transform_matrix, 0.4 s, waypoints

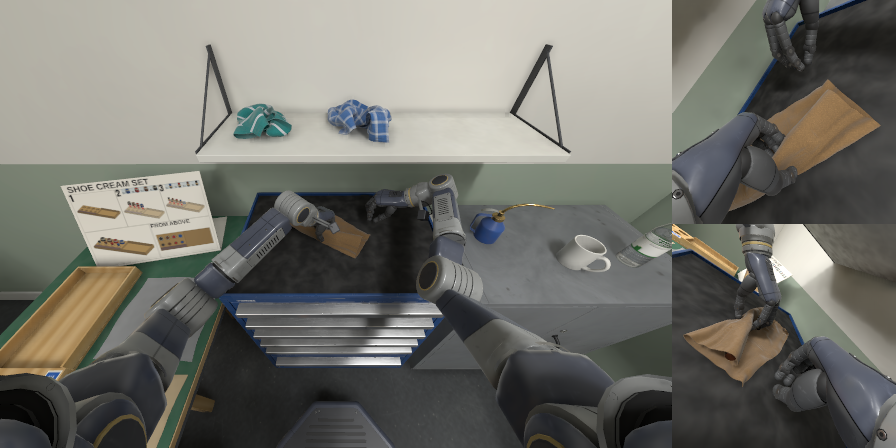R 672 -129 1007, 10 33 -94, 32 88 34, 5, tips 15 37 124, 21 57 126, 4 57 125, -12 57 122, -28 59 109. L 615 38 982, 3 2 -100, -86 52 -1, 23, tips 15 -28 124, 21 -66 126, 4 -66 125, -12 -69 121, -28 -63 109. Base. Head 0 46. Camera 116 0 1549, 70 0 -72, 0 -100 0
right matrix: -0.942 0.319 0.102 0.672 0.334 0.883 0.330 -0.129 0.015 0.345 -0.939 1.007; gripper: 0.005; thumb: 0.015 0.037 0.124; index: 0.021 0.057 0.126; middle: 0.004 0.057 0.125; ring: -0.012 0.057 0.122; little: -0.028 0.059 0.109
left matrix: -0.515 -0.857 0.030 0.615 -0.856 0.516 0.024 0.038 -0.036 -0.014 -0.999 0.982; gripper: 0.023; thumb: 0.015 -0.028 0.124; index: 0.021 -0.066 0.126; middle: 0.004 -0.066 0.125; ring: -0.012 -0.069 0.121; little: -0.028 -0.063 0.109
base: 0.000 0.000 0.000
head: 0.002 0.798

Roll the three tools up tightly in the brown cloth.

right matrix: -0.942 0.319 0.102 0.672 0.334 0.883 0.330 -0.129 0.016 0.345 -0.938 1.006; thumb: 0.015 0.037 0.125; middle: 0.004 0.057 0.126; little: -0.027 0.060 0.109
left matrix: -0.515 -0.857 0.030 0.617 -0.856 0.516 0.024 0.038 -0.036 -0.014 -0.999 0.983; gripper: 0.049; thumb: 0.015 -0.014 0.124; index: 0.021 -0.079 0.125; middle: 0.004 -0.079 0.125; ring: -0.012 -0.080 0.121; little: -0.027 -0.080 0.109
